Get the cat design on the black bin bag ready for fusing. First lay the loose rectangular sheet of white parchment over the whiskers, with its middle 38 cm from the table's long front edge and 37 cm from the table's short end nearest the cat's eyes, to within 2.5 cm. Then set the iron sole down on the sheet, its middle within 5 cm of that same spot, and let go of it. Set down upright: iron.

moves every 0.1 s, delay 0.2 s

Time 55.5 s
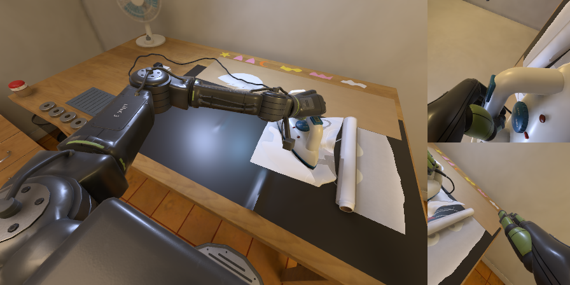C550 R647573290506596527521472594030t555604574i527643597m504654602r482645597l461620589e627552182 L579597360534575556408540502000t514458621i520448623m505443622r487434621l473413610e464561340 E529550

hold
hold
Lr500506498
Li498510496
Lt503481491
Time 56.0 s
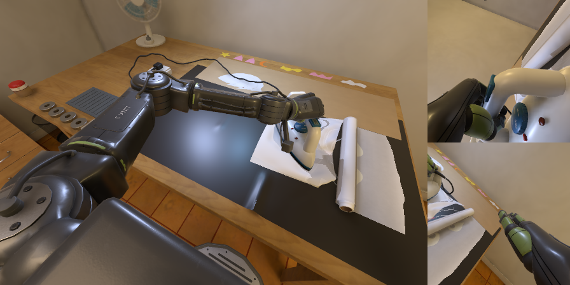C550 R647574290506596527521472594030t555604574i527643597m504654602r482645597l461620589e627552182 L579599360534575556408540502000t514457621i522448623m505444622r487433620l473412610e464562340 E529550

hold
Li499512495
Li500513495
Li500513494
Lm500501500
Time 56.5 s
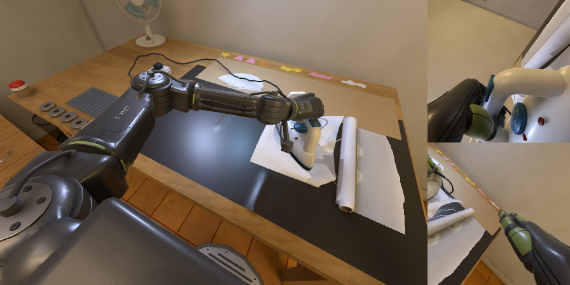C550 R647574290506596527521472594030t555604574i527643597m504654602r482645597l461620589e627552182 L579599360534575556408540503000t514457621i520448623m505445622r487434620l473413610e464562340 E529550

Lt503480491i498511495
Li498510496
Lr501506498
Li498511495
Li498512495
L499500500t502488495i499507497r500504499
Lt500498499i500501500r500501500
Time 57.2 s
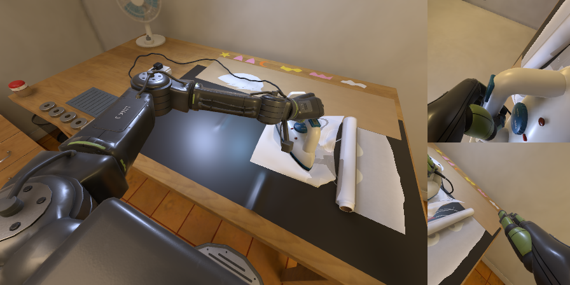C550 R647573290506596527521472594030t555604574i527643597m504654602r482645597l461620589e627552182 L579599360534575556408540502000t515457621i521448623m505445622r488434620l473413610e464562340 E529550

Lt500502500i501498500m500498500r500498500l500498499
Lt500504500i501496500m500496500r500496500l500496499
Lt500509501i501488500m500490501r500494500l500492497
Lt500528503i500478501m500478502r500478500l499484493
Li499474501m500473502r500479501
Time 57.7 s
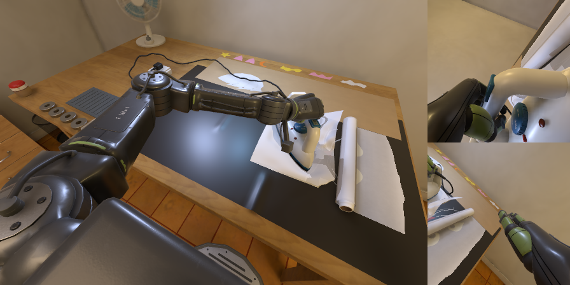C550 R647573290506596527521472594030t555604574i527643597m504654602r482645597l461620589e627552182 L579599360534575557408540502005t515462621i522443624m505441622r488429621l473410609e464562340 E529550

Lt500520502i499482501m500482502r500488501
Lm500493501r500501500l500497499
Lr500506500l500501501
Ll500504502
Lt500501500i499499500l500506503
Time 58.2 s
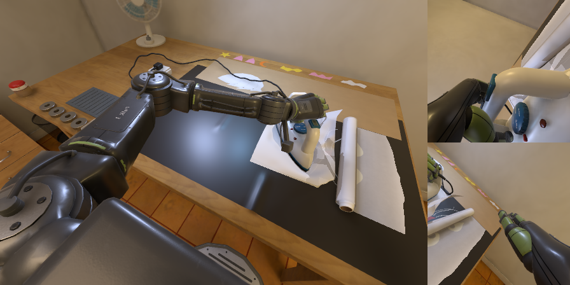C550 R647573290506596527521472594030t555604574i527643597m504654602r482645597l461620589e627552182 L579599360534575557408540502056t515488624i522418625m504416625r488413622l472399604e464562340 E529550

Ll500507503
Ll500507503
Ll500507502
Ll500507501
Ll500504500
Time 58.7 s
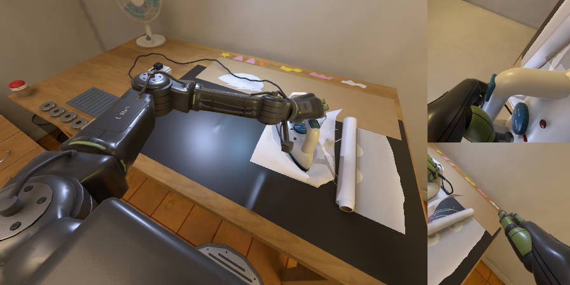C550 R647573290506596527521472594030t555604574i527643597m504654602r482645597l461620589e627552182 L579599360534575556408540502057t515489624i521417625m504417625r488416622l472409608e464562340 E529550

Ll500502500
hold
L498499500
L498499501
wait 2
L496493496
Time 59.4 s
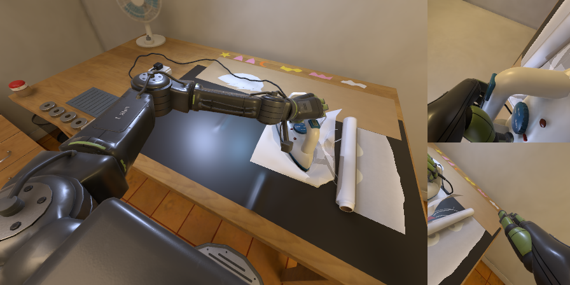C550 R647573290506596527521472594030t555604574i527643597m504654602r482645597l461620589e627552182 L579600360534575556408540502057t515489624i521417625m504417625r488416622l472415609e464562340 E529550

L494487491e496492501
L490481486e492486502
L487477483
L483476483
L480474485
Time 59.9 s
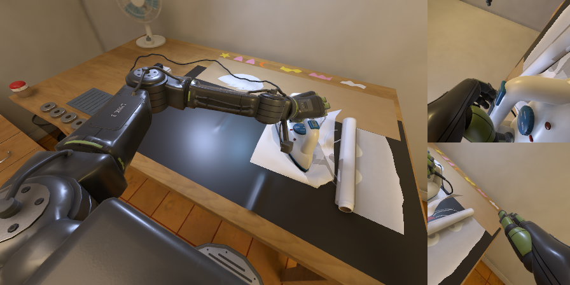C550 R647574290506596527521472594030t555604574i527643597m504654602r482645597l461620589e627552182 L576595356534575557408540502057t515489624i521417625m504417625r488416622l472415609e462560340 E529550

L472476488500497500500
L465477492500495500500
L460477495500494500500
L456477496500494500500e466485496
L455478497500494500500e463484494
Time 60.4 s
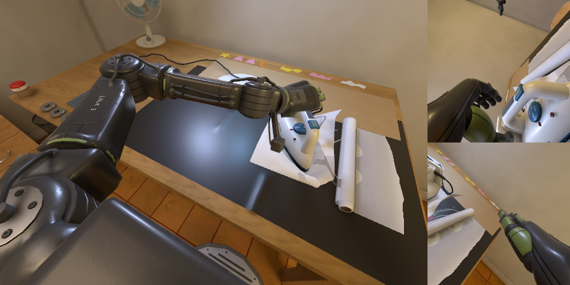C550 R647574290506596527521472594030t555604574i527643597m504654602r482645597l461620589e627552182 L560581349531575559408540497057t515489624i521417625m504417625r488416622l472415609e448552341 E529550

L455479497500494500500e461486492
L455479497500494500500
L455478497499494501500
L455478497499494501500
L455478497500494500500
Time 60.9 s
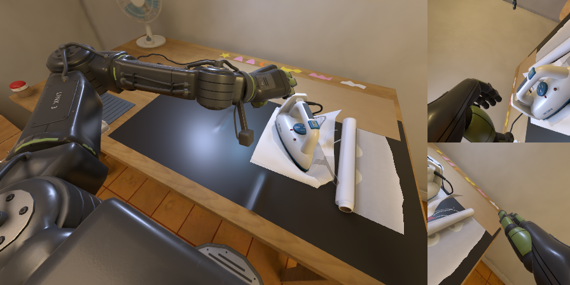C550 R647574290506596527521472594030t555604574i527643597m504654602r482645597l461620589e628552182 L539571348525575561409541488057t515489624i521417625m504417625r488416622l472415609e432546337 E529550

L456478497500494500500
L459479497500495500500
L474487498500497500500
L490495499
hold
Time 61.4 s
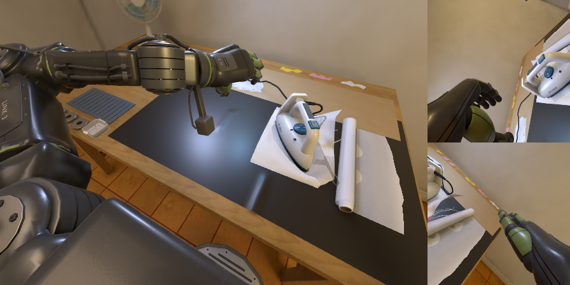C550 R647574290506596527521472594030t555604574i527643597m504654602r482645597l461620589e628552182 L516559346519575563411541479057t515489624i521417625m504417625r488416622l472415609e412543326 E529550

hold
hold
hold
hold
hold
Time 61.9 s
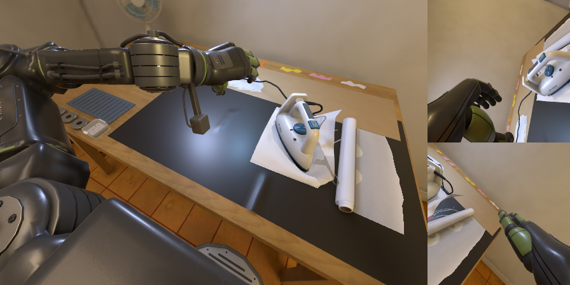C550 R647574290506596527521472594030t555604574i527643597m504654602r482645597l461620589e628552182 L515559346519575563411540479057t515489624i521417625m504417625r488416622l472415609e410543325 E529550

hold
hold
hold
hold
hold
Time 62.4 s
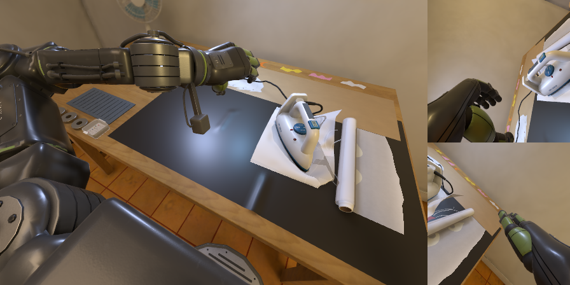C550 R647574290506596527521472594030t555604574i527643597m504654602r482645597l461620589e628552182 L515559346519575563411540479057t515489624i521417625m504417625r488416622l472415609e410543325 E529550

done
